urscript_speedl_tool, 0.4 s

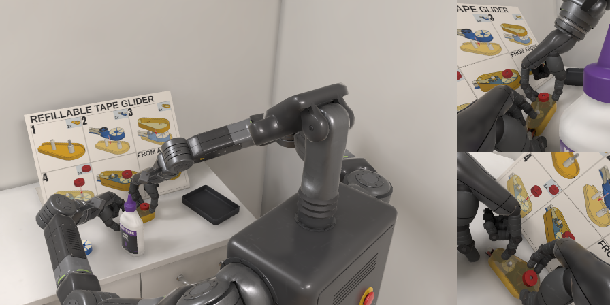R -192 857 1139, 0 100 -1, -81 0 59, 34, tips 16 22 125, 24 72 125, 6 71 125, -9 40 59, -21 39 53. L -240 865 1075, 55 81 19, -8 28 -96, 19, tips 15 -23 124, 15 -70 125, 6 -44 74, -10 -40 66, -21 -39 60. Camera 894, 2 51 86, 100 -5 0

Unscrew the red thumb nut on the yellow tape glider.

speedl(in_tool([0.000, 0.001, 0.001, -0.01, -0.02, 2.06]), a=5) # right
rq_move(159) # right
set_thumb([-0.001, 0.006, 0.000]) # right
set_index([0.000, 0.000, 0.000]) # right
set_middle([0.000, 0.000, 0.000]) # right
set_ring([0.000, 0.002, 0.009]) # right
set_little([-0.001, 0.001, 0.007]) # right
speedl(in_tool([-0.001, 0.001, -0.001, 0.00, 0.00, 0.00]), a=5) # left
rq_move(208) # left
set_thumb([0.000, 0.000, 0.000]) # left
set_index([0.000, 0.000, 0.000]) # left
set_middle([0.000, 0.000, 0.000]) # left
set_ring([0.000, 0.000, 0.000]) # left
set_little([0.000, 0.000, 0.000]) # left
